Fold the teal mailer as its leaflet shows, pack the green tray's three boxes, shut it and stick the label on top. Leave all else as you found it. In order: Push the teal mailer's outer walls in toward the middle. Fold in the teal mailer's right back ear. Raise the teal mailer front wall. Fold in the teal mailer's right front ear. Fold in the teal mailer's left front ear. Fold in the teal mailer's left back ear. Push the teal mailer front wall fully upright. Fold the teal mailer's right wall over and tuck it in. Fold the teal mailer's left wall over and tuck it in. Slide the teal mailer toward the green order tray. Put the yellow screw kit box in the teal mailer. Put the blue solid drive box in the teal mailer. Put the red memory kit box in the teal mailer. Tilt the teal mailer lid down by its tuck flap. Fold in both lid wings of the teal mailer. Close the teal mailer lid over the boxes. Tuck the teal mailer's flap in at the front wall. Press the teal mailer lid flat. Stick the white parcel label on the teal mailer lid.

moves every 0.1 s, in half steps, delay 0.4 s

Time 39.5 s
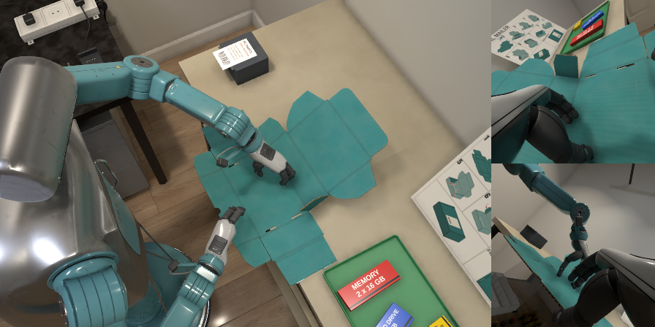C562 R468793362526575561539434564052t516512624i521579625m504579625e412766255 L494797396500600500406500535049t515487625i521423626m504422625e411744445

R540468520t497510500e528516528 Lt501495500
R542478520t497511500e537512525
R546490521t497511499e541510524
R549502523t498511499e545508525 Lt501494500i499499500
R549516523t498511499e545506523
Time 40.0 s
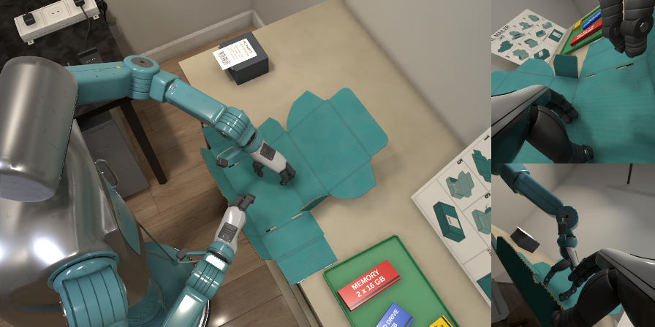C562 R475781366526575561539434564053t516510625i521579625m504579625e414769261 L494797396500600500406500535050t515487624i521422625m504422625e411744445

R546524521t498510499e540502518
R530520514t498509499e527500510 Lt502494500
Re512500504 Lt502493500
hold
Rt498502500 Lm501501500
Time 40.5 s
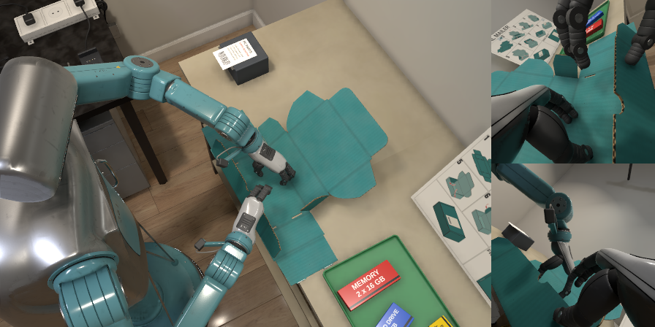C562 R486782371526575561539434564048t515516625i521579625m504579625e424772267 L494797396500600500406500535049t514486624i521422625m504421625e411744445

R503502496498500502500t498500500 Lt503493500i501500500
R494494475496500516500t498499500 Lt503492500
R484486453493500531500t498497500
R481492447495502538500t498496500
R484502453496504540500t498495500
R492512458498506540500t499496500 L496528501t503491499
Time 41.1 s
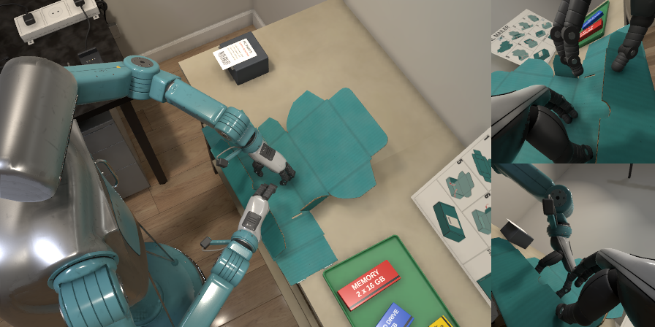C562 R488783372526575561540434564042t515522624i521579625m504579625e427772268 L494797396500600500406500535049t514486624i521421625m504421625e411744445

R497514461501508538500t499497500
R503518462503508539500t500498500
R509518463505508539500t501499500
R513518464505508539500 Lt503490500m499501501
R515520466507510537500 Li500501500
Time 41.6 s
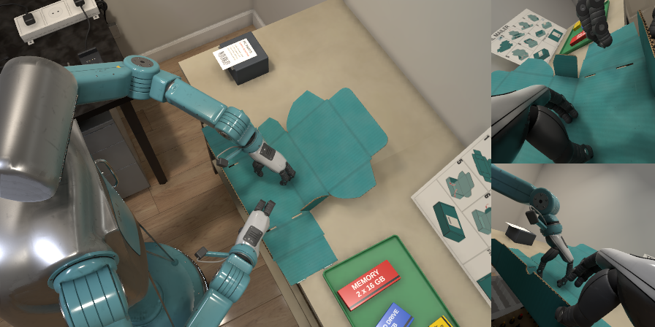C562 R483782360502582557560453565047t514517624i521579625m504579625e425768261 L494797396500600500406500535049t515486624i521421625m505421625e411744445

R517518468509512536500t501500500
R516518470511512536500
R518518470511512536500
R518518472511514534500 L496528501500498500500t503489499
R521514481508512527500
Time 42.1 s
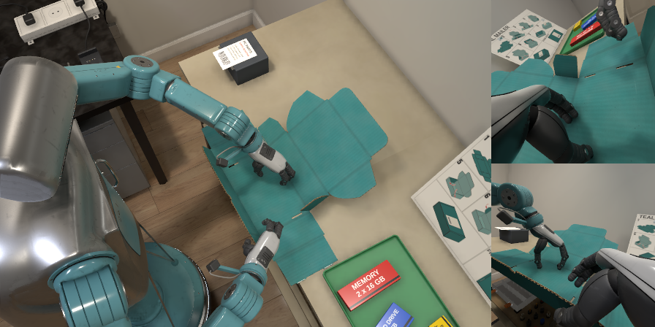C562 R484786350479576562577475558048t514515624i521579625m504579625e427765254 L494797396500600500406500535049t515486624i521421625m505422625e411744445

R523510491505508521500
R536502505504506513500
R546498519 L498528502
R548496531 Lt504489499m499502500
R545496537 Lt504488499
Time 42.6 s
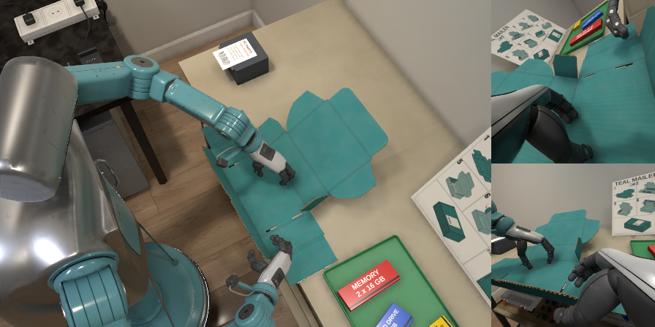C562 R487789343465561572588495547048t515515624i521579625m504579625e427763252 L494797396500600500406500535049t514486624i521422625m504421625e411744445

R535496539t500502500
R521498539
R504498545t501503500
R491498549
R477498549
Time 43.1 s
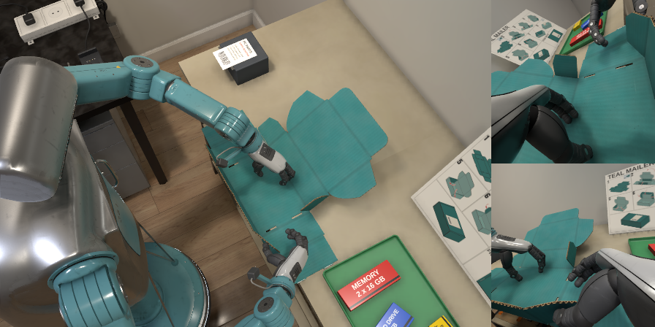C562 R497789349464557574589499545050t515514624i521579625m504579625e436765259 L494797396500600500406500535048t514486624i521422625m504422625e411744445

R467498546 Lt505487500i499499501m500501501
R456502538t501502501
R449508529500500502500t501501501 Lt505487499
R445512518
R446516510t501499500
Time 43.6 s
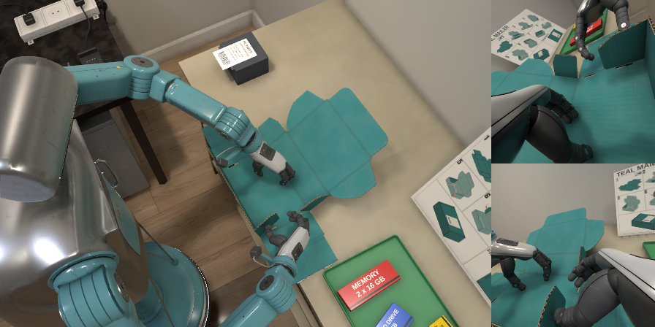C562 R497787360464557573589499545048t514515624i521579625m504579625e439768266 L494797396500600500406500535048t515486624i521422625m504422625e411744445

R465512505t501498500 Lm501500500
R494502501t501497500 Li500499500
R531480496t500496500e519500507 Li500499499
R560458490498500498500
R565438485495494489500t499497500 Lt503491499
